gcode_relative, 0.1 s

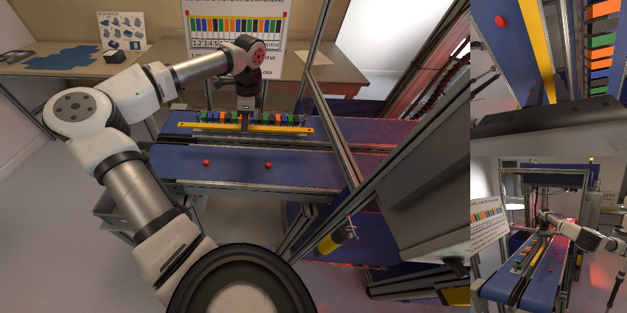R 726 14 1014, 0 1 -100, 100 1 0, 21. Base. Camera 248 6 1394, 66 5 -75, 8 -100 0

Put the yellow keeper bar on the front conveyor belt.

G91 G1 X-21.7 Y2.4 Z-1.6 A0.0 B0.0 C0.0 S0.1
